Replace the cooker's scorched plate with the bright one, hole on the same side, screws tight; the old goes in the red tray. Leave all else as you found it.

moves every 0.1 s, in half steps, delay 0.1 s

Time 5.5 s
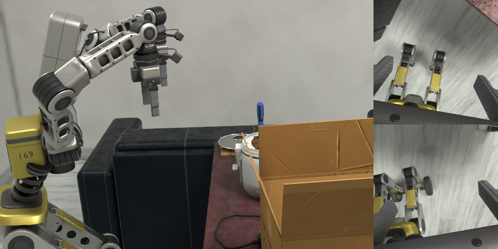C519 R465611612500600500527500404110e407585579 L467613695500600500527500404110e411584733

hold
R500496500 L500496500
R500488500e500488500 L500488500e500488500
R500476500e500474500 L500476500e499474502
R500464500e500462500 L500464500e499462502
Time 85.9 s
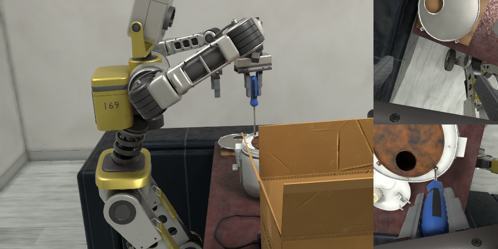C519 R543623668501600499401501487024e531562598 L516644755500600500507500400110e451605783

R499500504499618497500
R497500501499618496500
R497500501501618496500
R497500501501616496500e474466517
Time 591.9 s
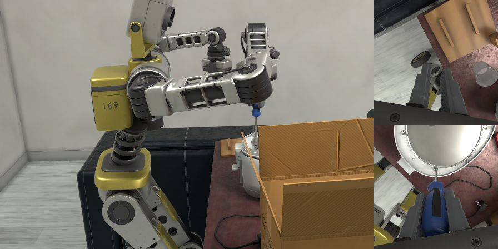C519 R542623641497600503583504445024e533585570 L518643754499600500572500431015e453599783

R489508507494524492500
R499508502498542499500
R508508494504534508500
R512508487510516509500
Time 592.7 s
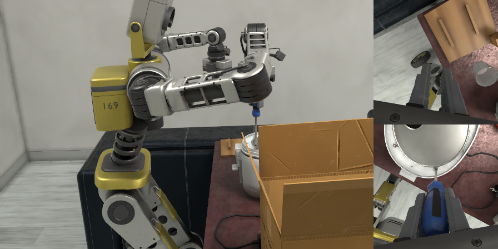C519 R542623640498600503560504420024e532584569 L518643754499600500572500431015e453599783

R495508509491526495500
R499508502498542499500
R505508491507532504500
R507508485513516506500
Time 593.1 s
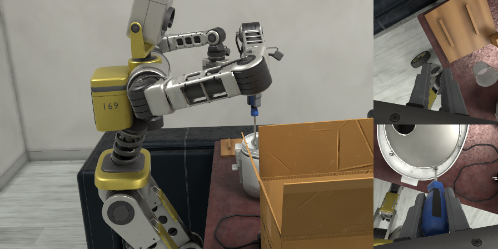C519 R541623642501600497543497410024e533581573 L518643754499600500572500431015e453599783

R506508487510520503500
R501508496502530501500
R498508508492524498500
R498508514487514496500
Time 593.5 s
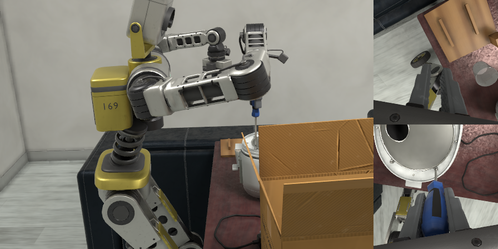C519 R541623640499600504527504404024e531582568 L518643754499600500572500431015e453599783

R499508510490526499500
R501508503497544501500
R503508490508534500500
R501508484513518500500
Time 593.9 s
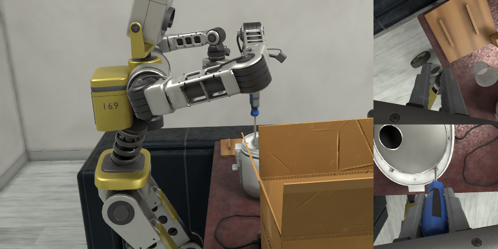C519 R541623642500600497507497400024e532579573 L518643754499600500572500431015e453599783

R500508487510522501500
R501508496502530501500e495496490
R501508509491524501500e505486518
R503508516487514502500
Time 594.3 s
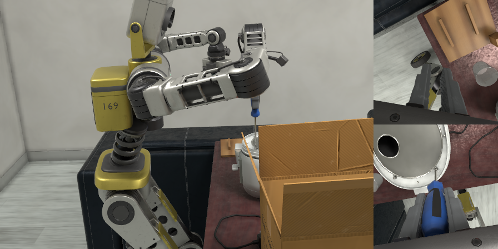C519 R541623640500600504490504401024e530580568 L518643754499600500572500431015e453599783

R503508511489528503500
R504508501497544501500
R499508489509534499500
R495508484514518496500
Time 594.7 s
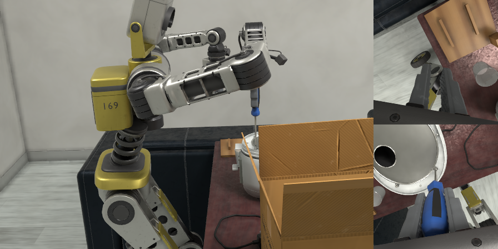C519 R542623642499600497470497405024e532577573 L518643754499600500572500431015e453599783

R495508488509522497500
R499508497503532499500
R504508508492524504500
R508508513487512507500
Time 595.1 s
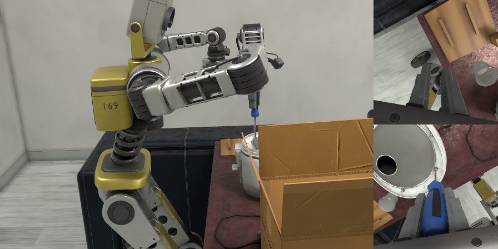C519 R541623640501600503454504411024e530578567 L518643754499600500572500431015e453599783

R508508509492520506500
R504508501497536501500
R496508492506556495500e489490482
R489508488509572490500e481486467
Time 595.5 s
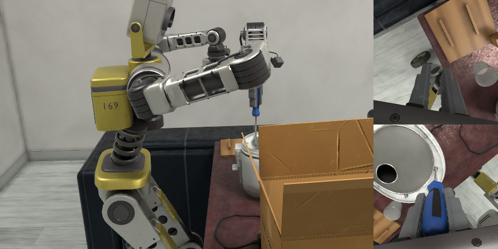C519 R542623642498600498440497420024e531577572 L518643754499600500572500431015e453599783

R492508493506590494500e486486479
R498508499500602500500e492482498
R501508503499608502500e496482507
R499508502500610500500e494478506
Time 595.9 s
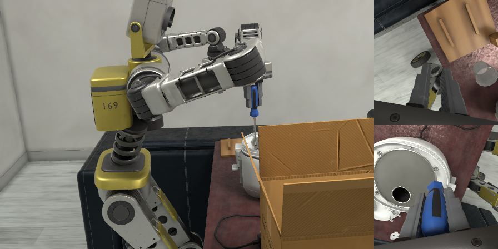C519 R540623641502600501402502479024e528572569 L518643754499600500572500431015e453599783

R499508502500610500500e493476508
R501508503500610500500e493478510
R501508503499610502500e493480510
R501508503500604500500e493480508
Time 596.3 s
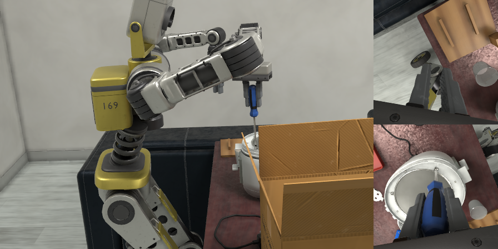C519 R540623641502600499417502555024e526566571 L518643754499600500572500431015e453599783

R501508503500566500500e496488505
R502508501500526500500
hold
hold
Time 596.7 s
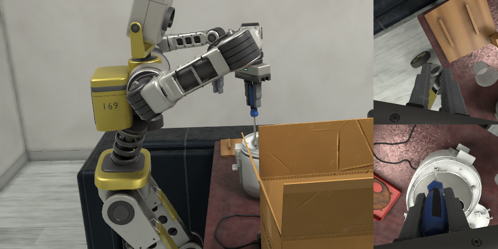C519 R540623641501600498444502583024e526565572 L518643754499600500572500431015e453599783

R502508501500546500500
R502508501500590500500
R504508501500608500500
R504508501500610500500e489474509
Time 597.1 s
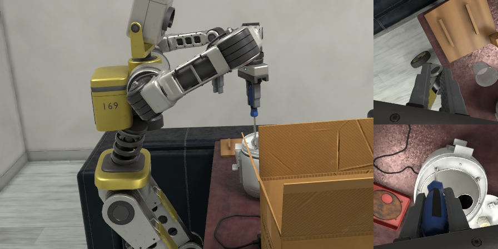C519 R540623642501600498472502596024e525563572 L518643754499600500572500431015e453599783

R504508501500610500500e486472510
R504508499500610500500e485474508
R504510499500610500500
R503510499500608500500
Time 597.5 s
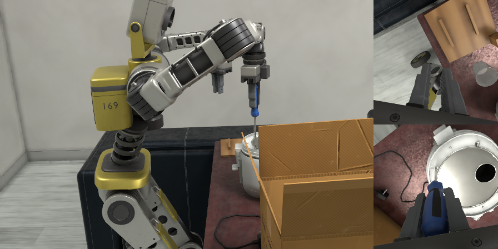C519 R541623642498600498558502581024e521556575 L518643754499600500572500431015e453599783

R503508499500598500500
R503508499500580500500
R503508499500548500500
hold
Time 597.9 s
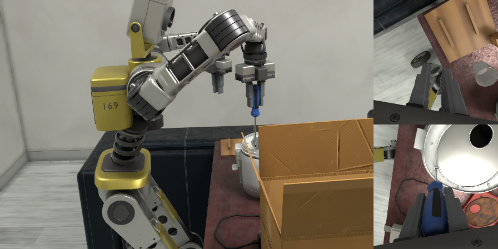C519 R541623641498600500595502531024e519552576 L518643754499600500572500431015e453599783

hold
R502508501500502500500
R502508501500500500500
R501502498500490500500
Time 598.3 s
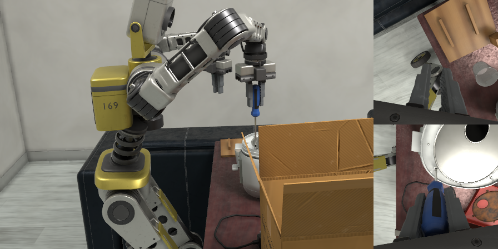C519 R541623642497600500596503528024e519552576 L518643754499600500572500431015e453599783

R501496498502476501500
R501494498502450501500
R500496500503424499500
R500500500503404499500
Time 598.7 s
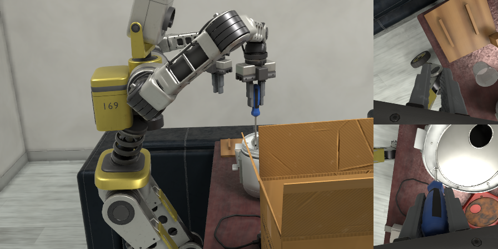C519 R542622641497600500588503547024e519554575 L518643754499600500572500431015e453599783

R501500498502392501500e514524490
R501500498504388501500
R499500497504388499500
R499500497504388499500
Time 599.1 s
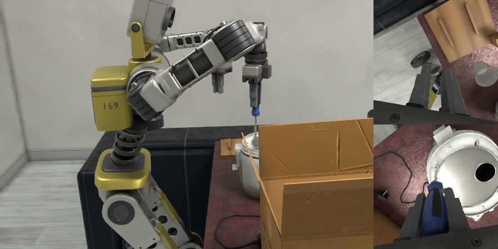C519 R542622641497600500531501595024e523560572 L518643754499600500572500431015e453599783

R501500498503386499500
R501500498503386499500e512524495
R501500498504388499500
R501500498504388499500
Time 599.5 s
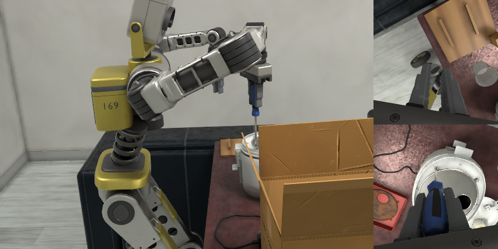C519 R542622641498600501441498581024e526567570 L518643754499600500572500431015e453599783

R501500498503386499500
R503500499503386499500e508522496
R501500498504386499500
R500500500504386499500
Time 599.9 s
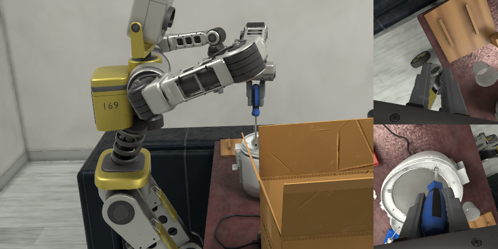C519 R542622640498600501402498520024e528572569 L518643754499600500572500431015e453599783

R500500500503386497500
R502500501503388497500e506516500
R500500500503388497500
R500500500503386497500
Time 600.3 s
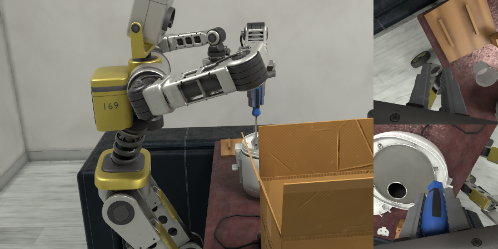C519 R542622640498600502420500440024e530577569 L518643754499600500572500431015e453599783

R500502500503386497500
R500500500503386499500
R500500500503386497500e505514504
R500500500503386497500
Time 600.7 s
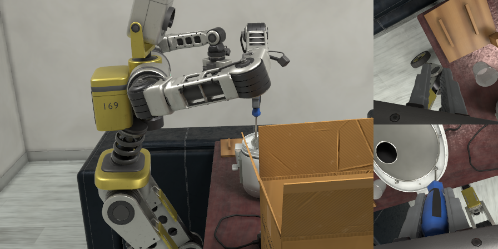C519 R542622640498600503492503400024e531582569 L518643754499600500572500431015e453599783

R497500501503390497500
R497502501501400496500
R499502502501418496500
R500504500501452498500
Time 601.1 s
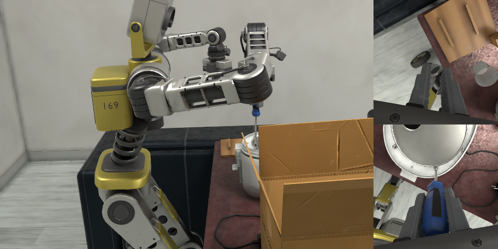C519 R542622640498600503566504425024e532585569 L518643754499600500572500431015e453599783

R500504500500482500500
R500506500
R500508500
hold
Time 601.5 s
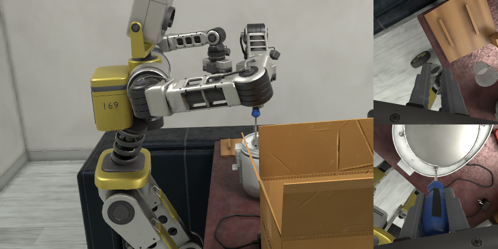C519 R542623640498600503581503441024e533587570 L518643754499600500572500431015e453599783

hold
R500510500499526502500
R499510502497548501500e497490497
R496510507493536496500e499476510
R492510512490516493500e502470521
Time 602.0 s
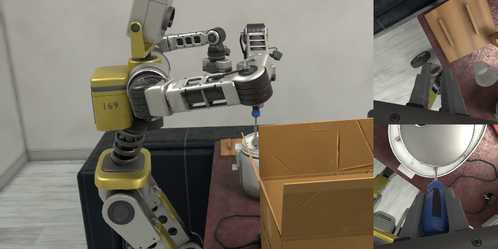C519 R542623641499600502567502426024e532584571 L518643754499600500572500431015e453599783

R493510510491520495500e499470516
R499510502498534499500e496482501
R505510491507554504500
R507510483513572506500
